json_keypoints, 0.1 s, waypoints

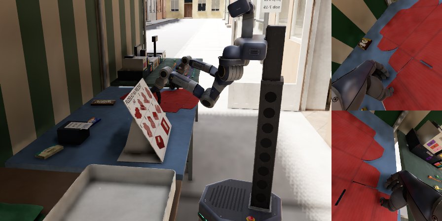R 585 -479 822, -11 2 -99, 97 -21 -11, 31, tips 15 24 124, 21 70 125, 4 70 125, -12 71 122, -28 73 109. L 573 -10 822, -10 2 -99, -98 18 10, 32, tips 15 -23 125, 21 -70 125, 4 -70 125, -12 -71 122, -28 -72 109. Base. Camera -107 1727 1398, 31 -90 -31, -94 -33 -1
{"right": {"points": [597.8, -482.2, 940.9, 560.5, -474.1, 824.3, 609.7, -484.9, 818.8], "thumb": [15.1, 24.2, 124.0], "index": [21.0, 69.7, 125.2], "middle": [4.1, 70.0, 124.8], "ring": [-12.4, 70.8, 121.8], "little": [-27.5, 72.9, 109.2]}, "left": {"points": [585.5, -12.1, 941.6, 548.1, -5.6, 824.9, 598.5, -14.9, 819.6], "thumb": [14.8, -23.4, 124.5], "index": [20.9, -69.8, 125.2], "middle": [4.1, -70.0, 124.9], "ring": [-12.4, -70.7, 121.7], "little": [-27.6, -72.3, 109.2]}, "base": [0.0, 0.0, 0.000]}

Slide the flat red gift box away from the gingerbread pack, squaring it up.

{"right": {"points": [596.2, -482.7, 934.6, 558.9, -474.6, 818.0, 608.5, -485.6, 812.6], "thumb": [15.2, 23.2, 124.1], "index": [20.9, 69.9, 125.2], "ring": [-12.5, 70.8, 121.8], "little": [-27.4, 73.5, 109.4]}, "left": {"points": [583.4, -12.9, 935.0, 545.9, -5.5, 818.4, 596.0, -15.2, 812.9], "thumb": [14.5, -23.4, 123.9], "index": [20.9, -70.0, 125.2], "middle": [4.1, -70.2, 124.9], "ring": [-12.4, -70.0, 121.7], "little": [-27.5, -72.0, 109.1]}, "base": [0.3, -0.5, 0.000]}
